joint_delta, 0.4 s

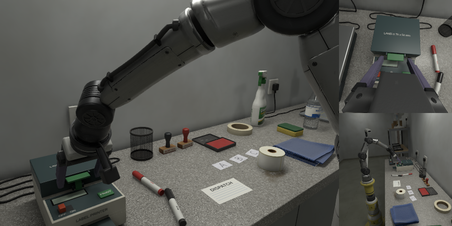R joints -30 1 25 100 -39 28 60, 454 180 114, 59 0 -81, 0 -100 0, 68. Camera -57 316 407, 77 -57 -28, -59 -81 2

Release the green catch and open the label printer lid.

R500499501501499498501472
